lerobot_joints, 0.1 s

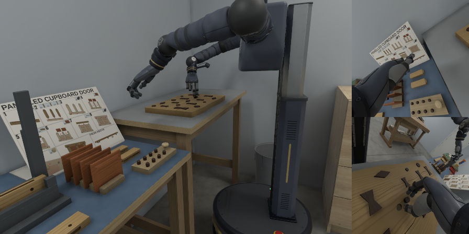R joints 77 57 -100 112 111 -51 -64, 395 -152 893, -1 2 -100, -25 97 3, 25, tips 15 27 124, 24 67 126, 6 67 125, -10 40 66, -22 39 60. L joints 61 89 -72 122 58 -52 44, 467 385 973, 0 0 -100, -100 0 0, 0, tips 64 -96 80, 23 -81 105, 5 -84 111, -13 -78 106, -32 -69 91. Torso joints 724. Base. Camera 92 1173 1133, 30 -91 -27, -95 -30 -5
{"right_j1.pos": 77.1, "right_j2.pos": 57.3, "right_j3.pos": -99.8, "right_j4.pos": 111.7, "right_j5.pos": 111.3, "right_j6.pos": -51.2, "right_j7.pos": -64.5, "right_grip.pos": 27, "right_thumb_x.pos": 15.0, "right_thumb_y.pos": 26.7, "right_thumb_z.pos": 124.4, "right_index_x.pos": 23.8, "right_index_y.pos": 67.1, "right_index_z.pos": 125.8, "right_middle_x.pos": 6.5, "right_middle_y.pos": 67.1, "right_middle_z.pos": 125.4, "right_ring_x.pos": -9.8, "right_ring_y.pos": 40.2, "right_ring_z.pos": 66.1, "right_little_x.pos": -21.6, "right_little_y.pos": 39.2, "right_little_z.pos": 59.8, "left_j1.pos": 60.9, "left_j2.pos": 88.5, "left_j3.pos": -71.7, "left_j4.pos": 122.2, "left_j5.pos": 58.1, "left_j6.pos": -52.1, "left_j7.pos": 44.5, "left_grip.pos": 0, "left_thumb_x.pos": 64.2, "left_thumb_y.pos": -96.0, "left_thumb_z.pos": 79.7, "left_index_x.pos": 23.2, "left_index_y.pos": -80.6, "left_index_z.pos": 104.8, "left_middle_x.pos": 4.5, "left_middle_y.pos": -84.2, "left_middle_z.pos": 110.8, "left_ring_x.pos": -13.4, "left_ring_y.pos": -78.0, "left_ring_z.pos": 105.9, "left_little_x.pos": -31.5, "left_little_y.pos": -68.6, "left_little_z.pos": 91.1, "t1.pos": 724.3, "forward.pos": 0.0, "left.pos": 0.0, "turn_left.pos": 0.0}

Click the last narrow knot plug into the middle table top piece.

{"right_j1.pos": 76.7, "right_j2.pos": 57.1, "right_j3.pos": -99.9, "right_j4.pos": 111.4, "right_j5.pos": 111.1, "right_j6.pos": -50.9, "right_j7.pos": -64.6, "right_grip.pos": 26, "right_thumb_x.pos": 14.9, "right_thumb_y.pos": 26.1, "right_thumb_z.pos": 124.5, "right_index_x.pos": 23.8, "right_index_y.pos": 66.9, "right_index_z.pos": 125.8, "right_middle_x.pos": 6.5, "right_middle_y.pos": 67.0, "right_middle_z.pos": 125.4, "right_ring_x.pos": -9.7, "right_ring_y.pos": 40.1, "right_ring_z.pos": 65.7, "right_little_x.pos": -20.9, "right_little_y.pos": 39.2, "right_little_z.pos": 59.6, "left_j1.pos": 60.9, "left_j2.pos": 88.5, "left_j3.pos": -71.7, "left_j4.pos": 122.2, "left_j5.pos": 58.2, "left_j6.pos": -52.1, "left_j7.pos": 44.5, "left_grip.pos": 0, "left_thumb_x.pos": 63.6, "left_thumb_y.pos": -96.5, "left_thumb_z.pos": 79.2, "left_index_x.pos": 23.3, "left_index_y.pos": -80.5, "left_index_z.pos": 104.8, "left_middle_x.pos": 4.5, "left_middle_y.pos": -84.2, "left_middle_z.pos": 110.8, "left_ring_x.pos": -13.4, "left_ring_y.pos": -77.9, "left_ring_z.pos": 105.9, "left_little_x.pos": -31.6, "left_little_y.pos": -69.2, "left_little_z.pos": 91.7, "t1.pos": 724.3, "forward.pos": 0.0, "left.pos": 0.0, "turn_left.pos": 0.0}
